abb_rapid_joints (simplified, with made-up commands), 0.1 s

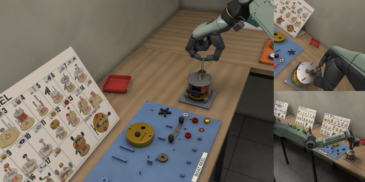R joints 15 49 57 27 -81 -47, 820 -85 143, 0 1 -100, 83 55 0, 8, tips 22 36 129, 24 73 131, 8 53 78, -13 51 70. Torso joints 623. Base. Camera 185 474 635, 73 -33 -60, -47 -88 -8
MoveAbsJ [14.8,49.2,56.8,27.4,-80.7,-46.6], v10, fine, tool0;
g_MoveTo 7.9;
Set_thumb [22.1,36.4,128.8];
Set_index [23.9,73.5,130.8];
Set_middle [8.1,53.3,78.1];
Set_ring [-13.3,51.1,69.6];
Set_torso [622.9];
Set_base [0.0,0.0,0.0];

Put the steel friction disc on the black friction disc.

MoveAbsJ [14.7,49.1,57.0,27.3,-80.7,-46.5], v10, fine, tool0;
g_MoveTo 0.0;
Set_thumb [22.1,39.4,127.8];
Set_index [24.0,70.5,129.7];
Set_middle [8.1,53.2,80.4];
Set_ring [-13.3,50.0,70.7];
